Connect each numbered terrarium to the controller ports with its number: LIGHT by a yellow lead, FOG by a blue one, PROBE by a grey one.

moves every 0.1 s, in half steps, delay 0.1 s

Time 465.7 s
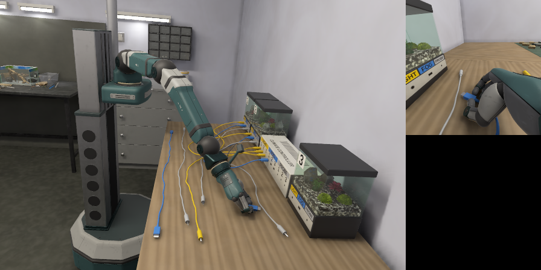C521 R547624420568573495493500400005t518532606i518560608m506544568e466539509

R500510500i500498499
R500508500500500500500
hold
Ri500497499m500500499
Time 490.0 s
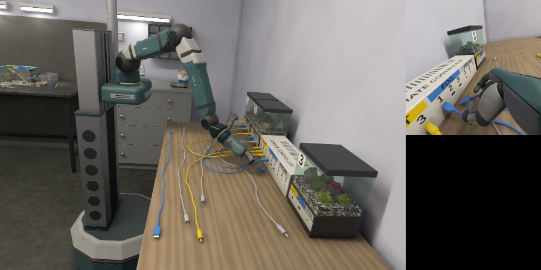C521 R559613484577563512514502401014t517527606i517568608m506544573e477506531

R464492511495490524500
R474496507495492518500
R484498504497494511500
hold
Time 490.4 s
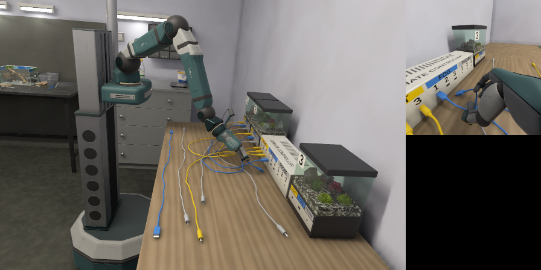C521 R551612486564575514522500402015t517526606i517568608m506544574e474498532

R499498501
R499500501501500501500
R500500500
hold
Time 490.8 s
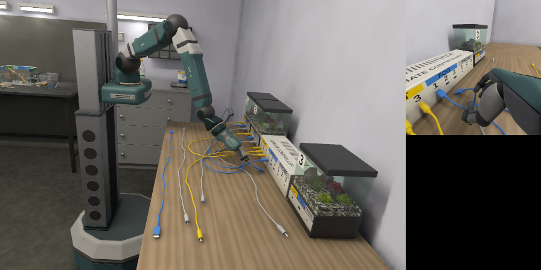C521 R550612487563577514522500402015t517526606i517568608m506544574e473497532

hold
hold
hold
R501500501
hold
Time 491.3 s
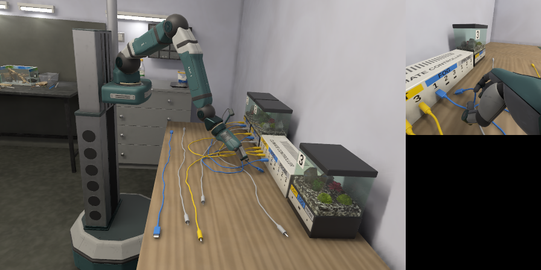C521 R550612486563577515522500402015t517526606i517568608m506544574e473497532

hold
hold
R506498497504498507500t500502500i500498500
R514498492508498514500t500505498i501495498m500500498
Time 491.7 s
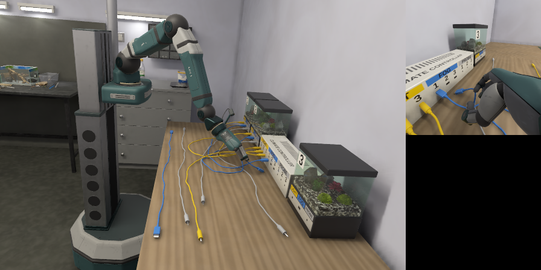C521 R550612487563577515522500403015t517526606i517568608m506544574e473497532

R526500484514494528500t500502499i500498499m501500500
R535504476520492539500t500506498i501495498m500500498
R538504473522490542500t500498501i500501501m500500501
R535506476522492539500
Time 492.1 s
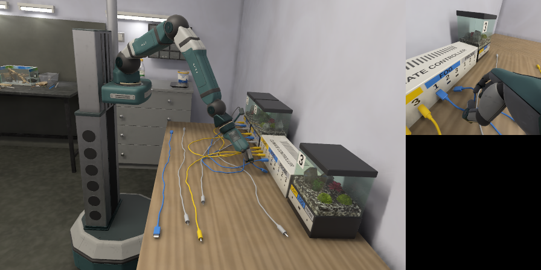C521 R555613484546585525525514404010t517529605i518565606m507544573e474499532

R525506483517494530500m500500502
R515506489512496519500
R507502493505498509500
hold
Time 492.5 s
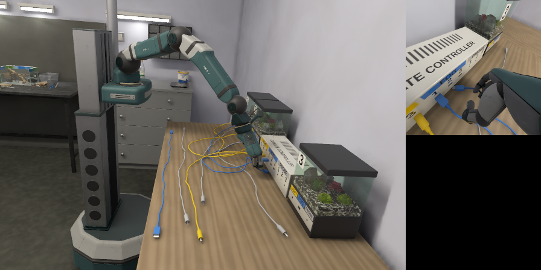C521 R560614481525589538524532408012t517528606i518566607m506543574e478509530

hold
hold
hold
R497488503
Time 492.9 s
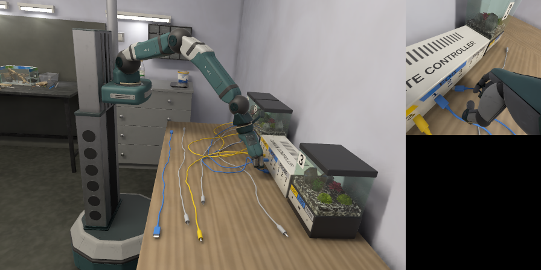C521 R560614480524589538524533409013t517527606i518566607m506543574e478510530

R496474504
R496468504
R496472504
R497482503
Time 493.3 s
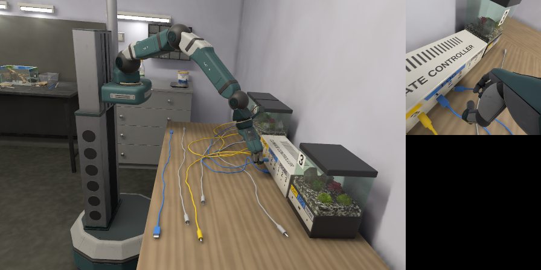C521 R560610481524589538524533408013t517527606i518566607m506543574e477506530

hold
hold
hold
R516504491500498503500t500501500i500499500
R530508483501494504500t500504499i500496499m500500498
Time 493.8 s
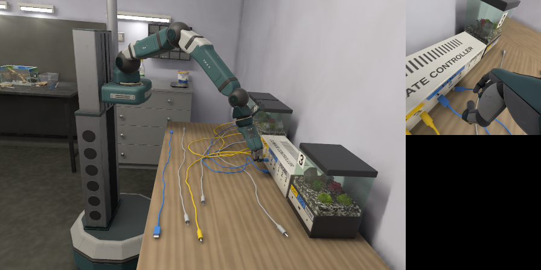C521 R559608481524589538524533409013t517527606i518566607m506543574e476504531

R538516479501494507500t500502500i500498500m500500499
R535522479501494504500t500500501i500500501m500500501
R522530488500496503500i500502501m500500501
R507538496
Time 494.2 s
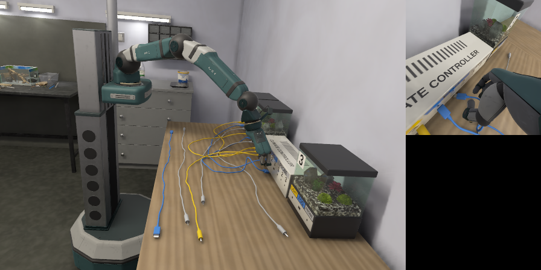C521 R566611477519590540526534410009t517530606i518564607m506543573e480516529

R500538500t500499500
R500536500
R500528500
R500522500
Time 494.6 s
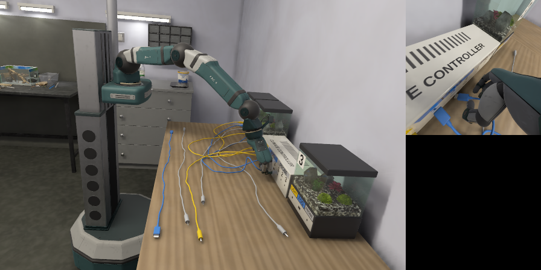C521 R567618477518590540527535410011t517528607i518566608m506543574e482524528

R500514500
hold
hold
R500500500
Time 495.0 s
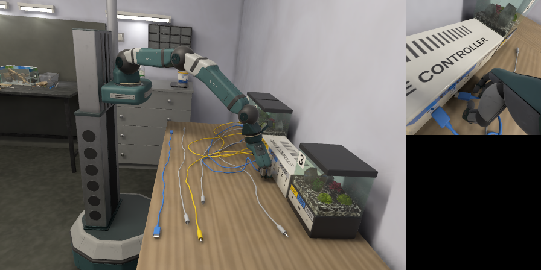C521 R567622477518590540527534410012t517528607i518566608m506543574e482526527

hold
hold
R497504500
R497508500
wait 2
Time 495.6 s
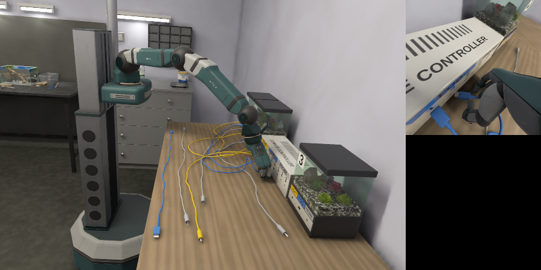C521 R567623477518590540527534410012t517528607i518566608m506543574e482526527

hold
hold
Rt500505500i500495500
hold
Ri500495500
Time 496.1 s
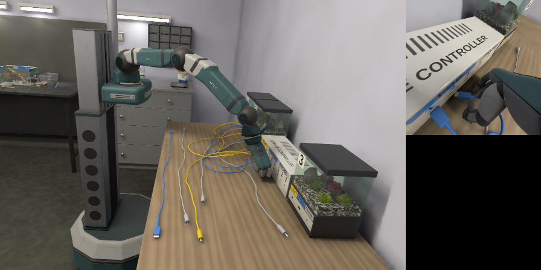C521 R567623477518590540527534410009t517530607i518564608m506543574e482527527

Ri500495500
Rt500501500i500495500
Rt500498500i501495500
Rt500496500i501495500
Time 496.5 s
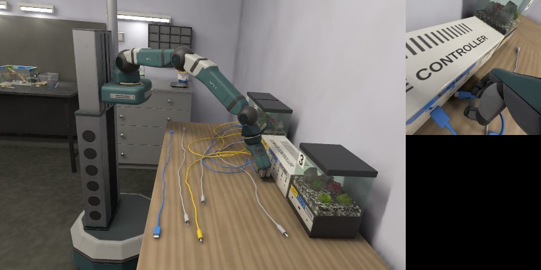C521 R567623477518590540527534410003t517533607i518558608m506543574e482527527

Ri501494500
Ri500495499
Ri500495499
Rt500502499i500498499
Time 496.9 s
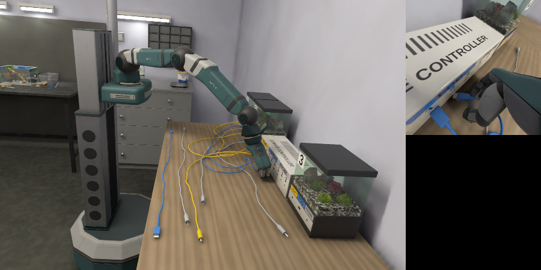C521 R567623477518590540527534410004t517529607i519553608m506543574e482527527

Rt501506498i501496498m500500498
Rt501509497i501494496m500500497
Rt501509496i502492495m500500497
Rt501510495i502490494m500500497
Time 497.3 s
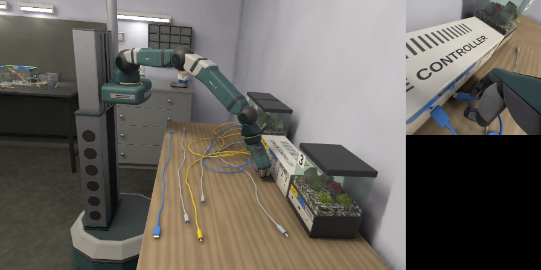C521 R567623477518590540527534410002t517532608i519553609m506543572e482526527

Rm500500497
Rt502510494m500500497
Ri501489493m500500497
hold
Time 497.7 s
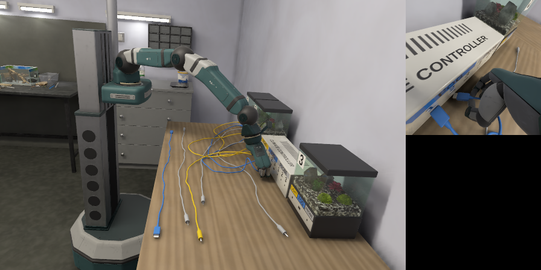C521 R567623477518590540527534410001t515532608i520553609m506544568e482526527

Rt503510493m500500497
hold
hold
R496500498t503511493m500501498
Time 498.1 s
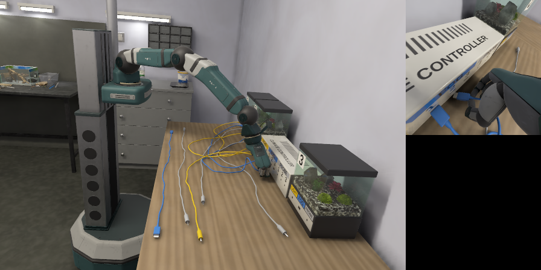C521 R567623477518590540527534410001t515532609i519552608m507544566e482526527

R493496498
R490494498
R489494500499502499500
R487494504498510491500
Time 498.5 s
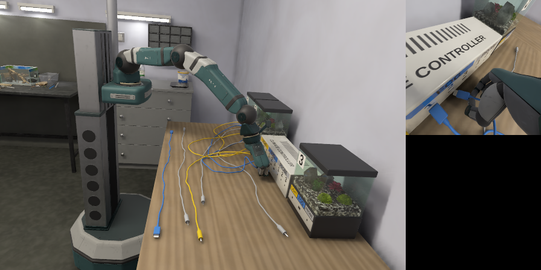C521 R565622477519590540527534410000t517534607i520549606m507544564e482524527

R487494507497518481500
R487492509495522474500
R487492512496524471500
R488492514497524470500
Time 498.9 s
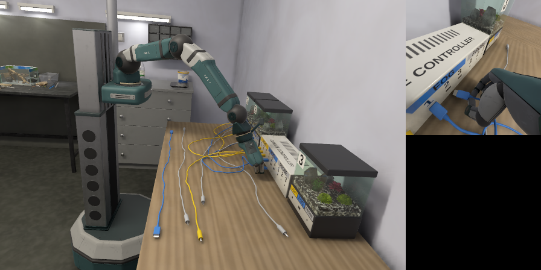C521 R563621478536587534519528406000t517534607i520549606m507544564e480515528

R491492514497522470500
R492494512497520470500
R497496511500516473500
R498496510500512479500
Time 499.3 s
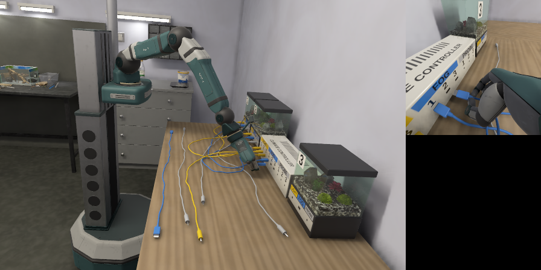C521 R562619481559577525510523403000t517534607i520549606m507544564e478508530

R498498507499508484500
R500500503500504492500
R500500500
hold
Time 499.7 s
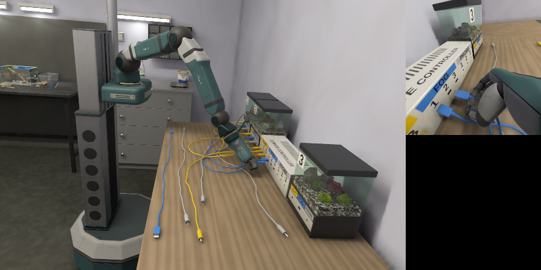C521 R562618481567571521507523403000t517534607i520549606m507545564e478508531

R500500500500500500500
hold
R504500502507502505500
R507502502514504512500
R507502502516504515500
R507502502516504515500
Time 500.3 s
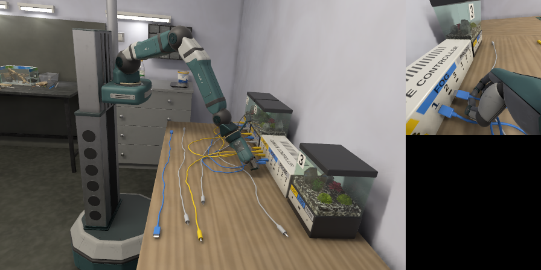C521 R563618482565572524504528404000t517534607i520549606m507545564e478508531

R508502503515504513500
R507502502514504512500
R504500502509502510500
R503498500505502506500
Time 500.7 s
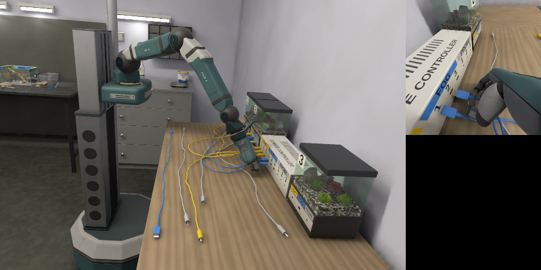C521 R564619482558576530498538408000t517534607i520549606m507545564e479509531

R501500501503502503500
R500500500
hold
hold
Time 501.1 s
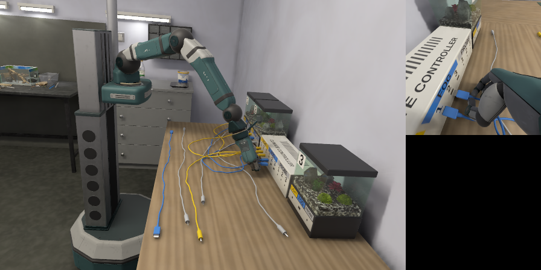C521 R564619483556576532496541409000t517534607i520549606m507545564e479510531

R503500500500500500500
R506500500
R508500500
R506500500
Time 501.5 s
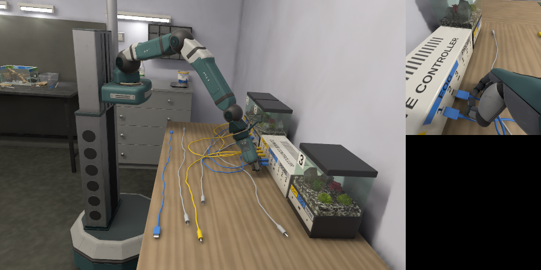C521 R565619483556576532496541409000t517534607i520549606m507545564e479510531

R506500500
Rt501506497i501494498m500501499
Rt501504498i501496499
Rt501505498
